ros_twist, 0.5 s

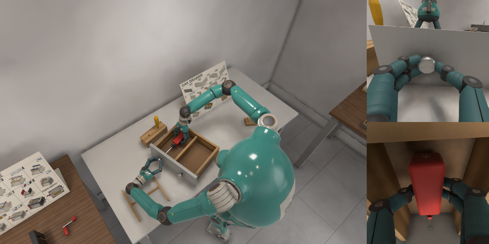R 510 -37 64, 0 27 -96, -100 1 0, 35, tips 0 -26 144, 12 26 146, -12 26 146. L 510 176 68, -2 -100 -2, -100 2 1, 21, tips 0 19 144, 12 -20 146, -12 -18 145. Base. Camera -53 614 1403, 38 -46 -80, -79 -61 -2

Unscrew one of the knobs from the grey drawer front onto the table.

right_twist: {linear: {x: -0.001, y: 0.011, z: 0.001}, angular: {x: 0.00, y: 0.00, z: 0.00}}
right_gripper: {position: 0.020}
right_thumb: {thumb_x: 0.000, thumb_y: 0.000, thumb_z: 0.000}
right_index: {index_x: 0.000, index_y: 0.000, index_z: 0.000}
right_middle: {middle_x: 0.000, middle_y: 0.000, middle_z: 0.000}
left_twist: {linear: {x: 0.000, y: 0.000, z: 0.000}, angular: {x: 0.00, y: 0.00, z: 0.00}}
left_gripper: {position: 0.006}
left_thumb: {thumb_x: 0.000, thumb_y: -0.010, thumb_z: -0.008}
left_index: {index_x: 0.000, index_y: 0.008, index_z: -0.005}
left_middle: {middle_x: 0.000, middle_y: 0.006, middle_z: -0.002}
cmd_vel: {linear: {x: 0.000, y: 0.000}, angular: {z: 0.000}}
